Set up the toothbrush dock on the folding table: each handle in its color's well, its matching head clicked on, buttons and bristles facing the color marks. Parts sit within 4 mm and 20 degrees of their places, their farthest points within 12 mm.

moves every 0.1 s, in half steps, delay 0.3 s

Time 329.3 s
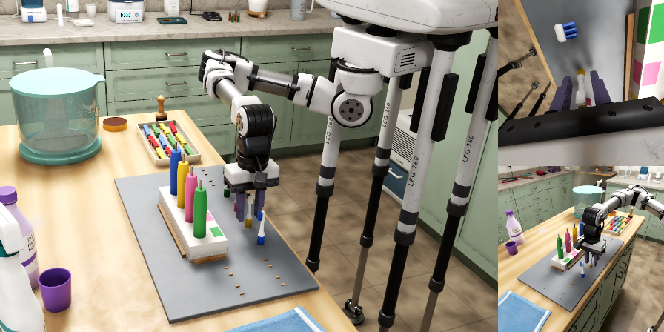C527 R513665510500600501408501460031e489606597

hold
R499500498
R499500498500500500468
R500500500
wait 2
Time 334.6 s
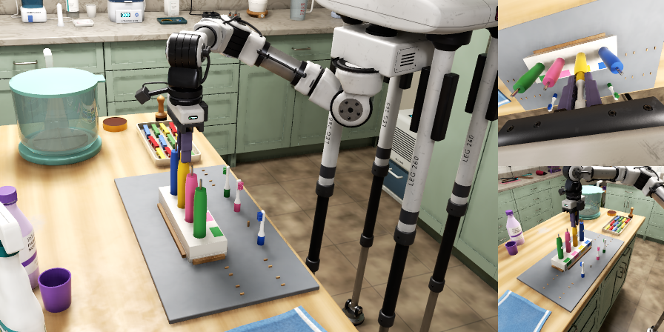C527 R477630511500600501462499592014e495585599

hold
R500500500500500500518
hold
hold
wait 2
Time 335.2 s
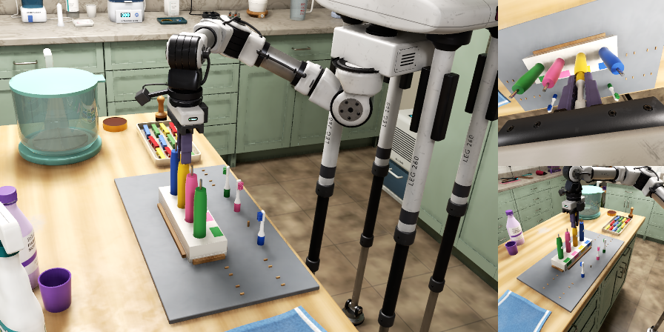C527 R477631511500600501462499593014e495585599

hold
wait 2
R519492509500502500500
R541486518500508500500
R563486528500526500500e509496535
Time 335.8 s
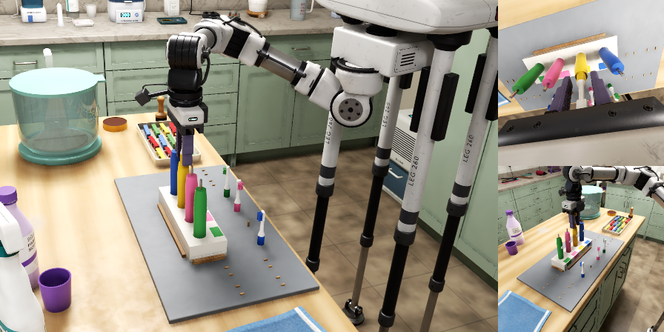C527 R477631511500600501462499593032e495585599

R575492531500544500500e506506538
R566506530500560500500e507502536
R552518526499570498500e503510529
R542526520499574498500e501510525
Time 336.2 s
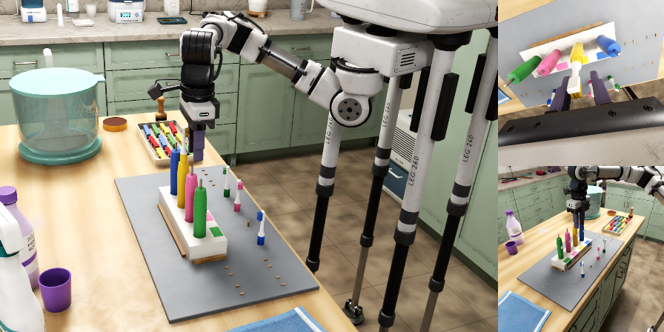C527 R485629515500600501470499595032e497584604

R537534518499576498500e500516519
R538542520500576500500e498520520
R540550519500572500500e502512520
R537550518500560500500e506500519
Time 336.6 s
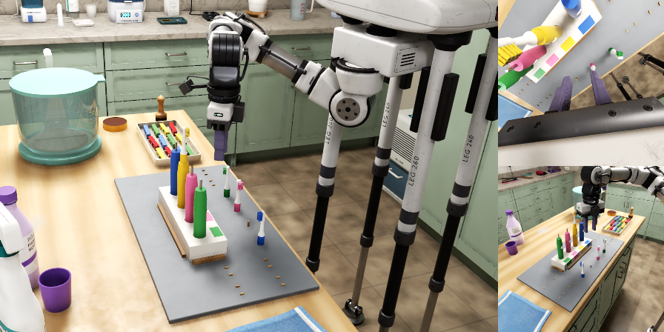C527 R497632520500600500518500598032e498585610

R532544515500546500500
R519526509499526498500
hold
hold
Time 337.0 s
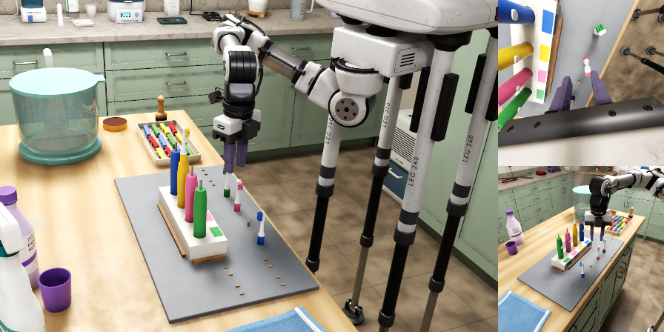C527 R505642524499600500564500577032e498587615

R500500500
R500506500
R498528501500498500500
R498554501500496500500
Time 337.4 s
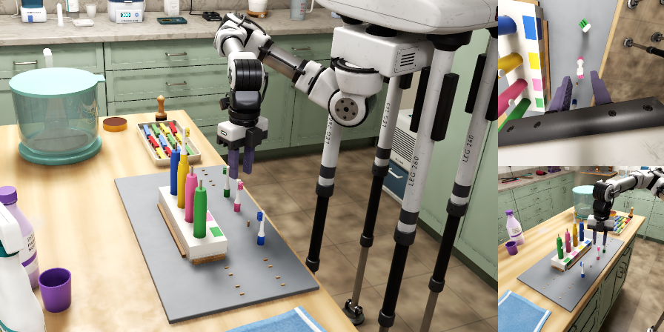C527 R507645525500600500572500569032e499587616

R497580499
R498592501500498500500
R500576500
R500550500
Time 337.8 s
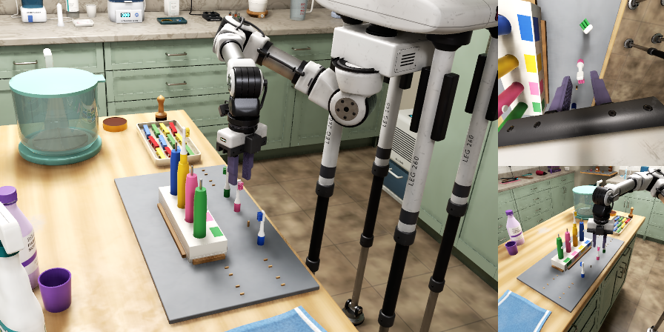C527 R507651526500600500571500570032e498589616

R500524500
hold
hold
hold
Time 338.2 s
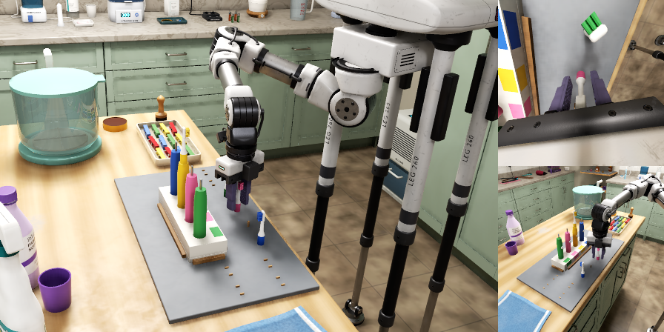C527 R507667525500600500571500571032e495596615

R500500500500514500500
R500500500502528499500
R500498500502530499500
R500498500500524500500e500500500
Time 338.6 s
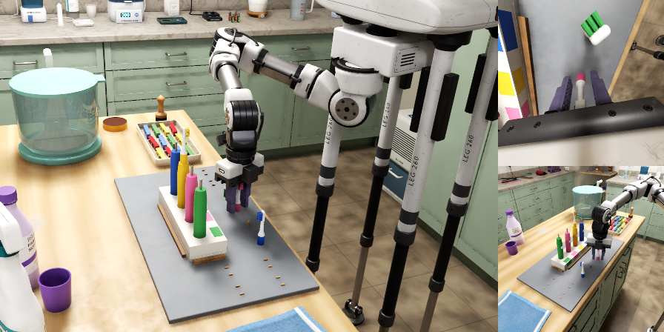C527 R507668526500600500572500570032e495596615

hold
R500500500500504500500
hold
hold
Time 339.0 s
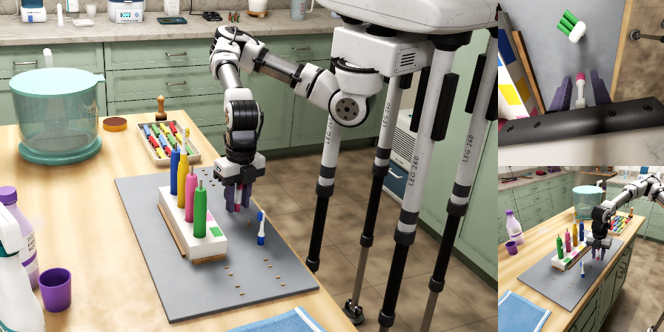C527 R507667526500600501584500555032e495595614

R500500500500500500468
hold
hold
hold
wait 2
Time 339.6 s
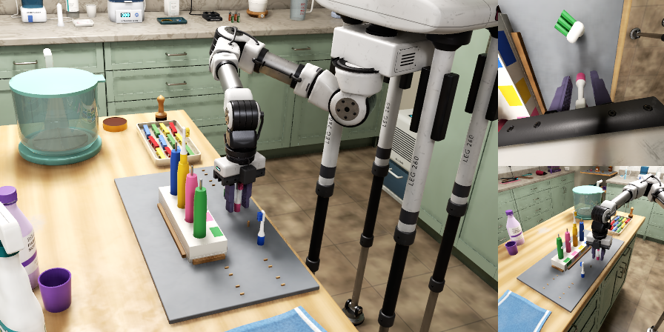C527 R506667525500600501584499554032e495595614

hold
hold
R500482500
R500462500500498500500
R500440500500494500500
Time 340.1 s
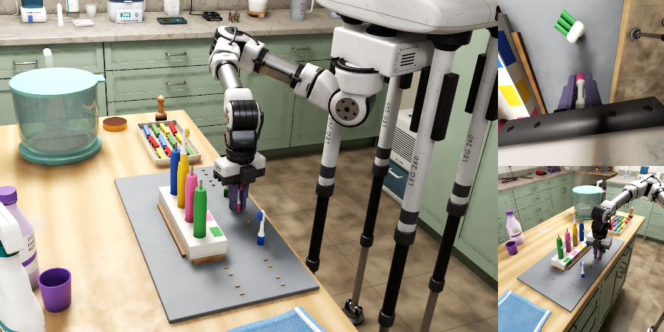C527 R506667525500600501584499554014e495595614

R499422498500488500500
R493410490500476500500
R485406480500462500500
R475414468500448500500e494492466
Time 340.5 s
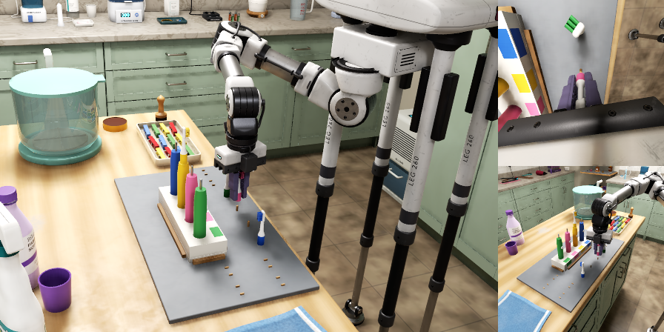C527 R507658525500600501582500557014e496592615

R468422458500438500500e486502454
R464432453500432500500e485504444
R461438449501430502500
R459444448501428502500
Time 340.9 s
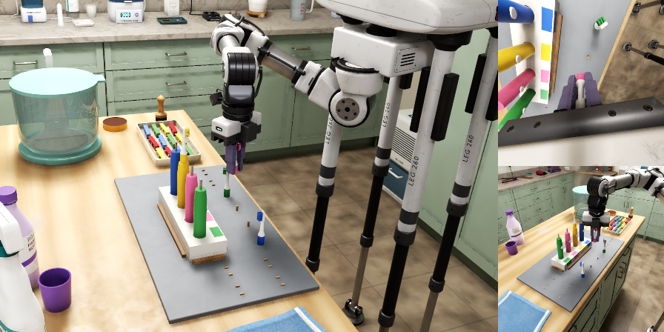C527 R503639520500600501561499579014e497587612

R455450445500426500500
R453462445500426500500
R452474446499428503500
R456490453499440503500
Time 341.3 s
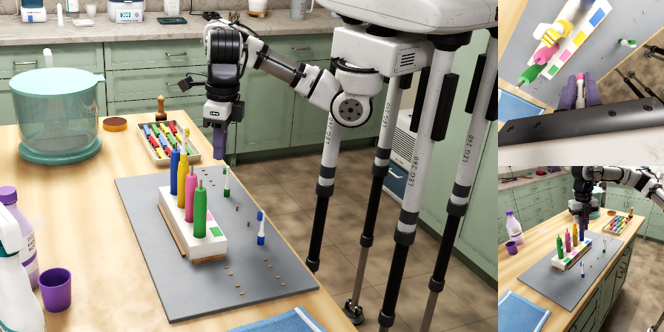C527 R494625510500600501513499599014e494587599

R463500463501454502500
R479504479500472500500
hold
hold
